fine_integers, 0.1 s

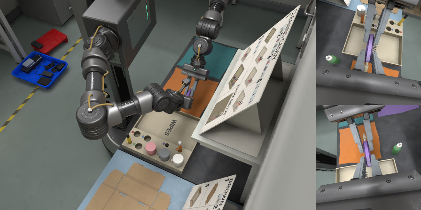R 440 -238 175, 5 68 -73, 100 -7 0, 15. L 442 -194 163, -5 -70 -71, -100 7 0, 17. Base. Camera 735 -1026 1253, -29 53 -80, 92 39 -8
43995,-23841,17459,-18479,-17247,-7310,1477,44192,-19380,16329,16948,-18108,6946,1746,0,0,0

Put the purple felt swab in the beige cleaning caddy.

44062,-23852,17464,-18494,-17243,-7321,983,44132,-19412,16368,16924,-18115,6941,1487,0,0,0
